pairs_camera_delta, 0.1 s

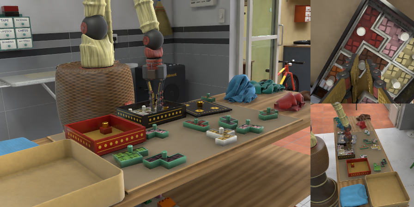R 3 14 1323, 4 97 25, -96 -3 29, 14. Base. Camera 398, -4 -97 -24

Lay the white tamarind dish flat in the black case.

position x=+0 y=+3 z=+0 rotation rx=-0.1 ry=+0.0 rz=-0.1 grip=-14
